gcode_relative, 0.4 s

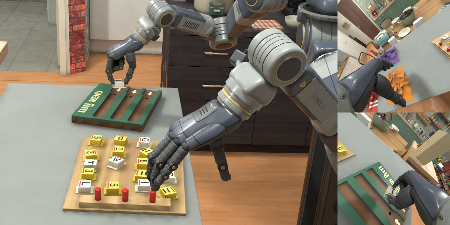R 488 -265 96, 2 0 -100, 100 -3 2, 12, tips 15 29 124, 16 67 125, 7 45 63, -10 43 56, -22 41 51. L 428 549 249, 0 0 -100, -100 0 0, 96, tips 15 12 123, 21 -106 124, 4 -106 125, -13 -107 122, -28 -104 102. Base. Camera 596 1319 716, -15 -90 -41, -99 14 5

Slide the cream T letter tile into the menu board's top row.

T1 G91 G1 X-8.0 Y-91.9 Z-15.3 A0.2 B0.1 C-12.6 S0.0
T2 G91 G1 X0.1 Y-0.3 Z0.2
